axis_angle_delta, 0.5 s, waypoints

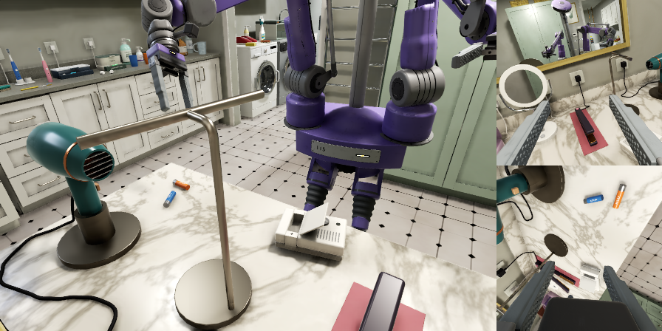R 508 -284 1025, 43 48 -76, -89 11 -44, 66. L 445 251 1134, 93 -37 -7, -37 -92 -14, 80. Camera 974 143 1205, -77 -43 -47, -47 88 -4

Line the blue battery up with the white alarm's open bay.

right position: 4.7 0.8 -8.0; rotation: -0.96 0.22 0.16 36.8
left position: 0.0 0.0 0.0
